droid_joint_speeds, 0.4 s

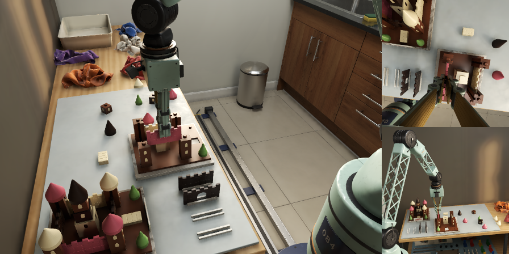R joints 36 24 120 0 36 -36, 529 -364 934, 0 0 -100, 0 -100 0, 5. Torso joints 22. Base. Camera 646 322 1454, -23 -77 -60, -96 28 0

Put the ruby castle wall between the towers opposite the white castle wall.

[0.00, 0.03, 0.01, 0.00, -0.04, 0.00, 0.96, 0.000, 0.000, 0.000, 0.000]
